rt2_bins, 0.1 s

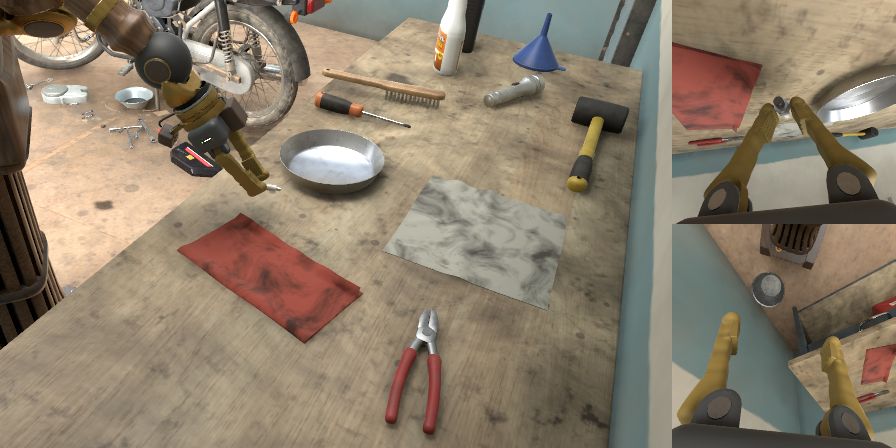R 365 7 249, 0 0 -100, 0 100 0, 100. L 428 510 61, 20 53 -83, -93 36 0, 17. Camera 1127 341 543, -72 32 -61, 34 94 8

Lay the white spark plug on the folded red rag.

0 128 128 128 128 128 128 0 135 122 128 128 129 115 224
